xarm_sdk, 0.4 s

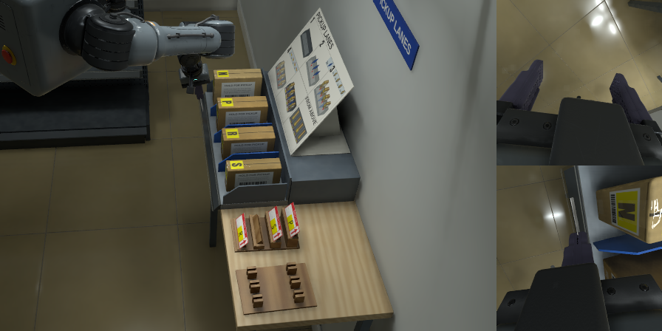R 549 -61 98, 29 1 -96, 71 -67 21, 0. L 537 315 154, 0 0 -100, 0 -100 0, 94. Base. Camera -671 -1137 1397, 58 40 -71, 62 -78 7
right.set_servo_cartesian([549.5, -60.9, 97.6, 167.8, -11.6, 49.2])
right.set_gripper_position(0)
left.set_servo_cartesian([537.0, 315.1, 153.9, -180.0, 0.0, 0.0])
left.set_gripper_position(850)
base.move(0.0, 0.0, 0.0)

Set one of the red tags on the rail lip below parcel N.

right.set_servo_cartesian([579.6, -48.2, 70.1, 162.7, -11.4, 50.1])
right.set_gripper_position(1)
left.set_servo_cartesian([536.8, 314.9, 153.7, -180.0, 0.0, 0.0])
base.move(-0.1, -0.1, 0.0)
